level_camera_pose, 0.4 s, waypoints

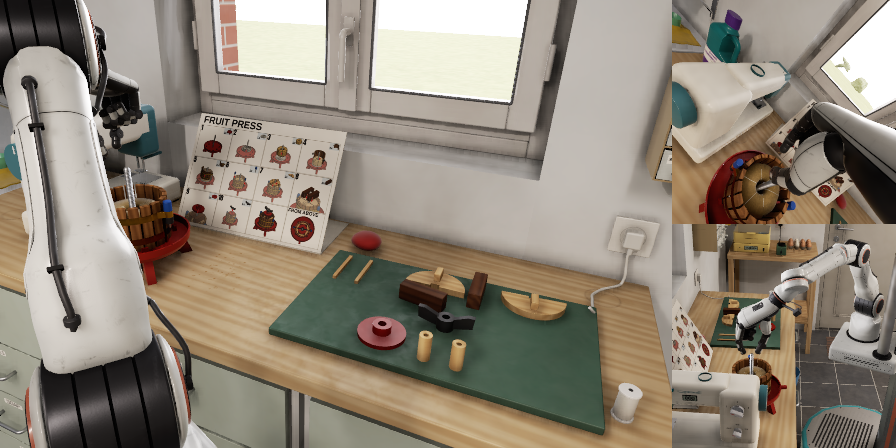R -470 314 1036, 7 100 5, 15 -6 99, 16, tips 22 40 177, 21 93 178, 9 62 101, -14 57 91, -31 56 83. Base. Camera 582, 1 42 91, 100 -3 0
R382579509507600505515494599016t500500500i500500500m500500500r500500500l500500500 B500500500

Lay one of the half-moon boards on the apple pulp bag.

R419587506505600507481494598015t499501500m500500505r500501503l501499501
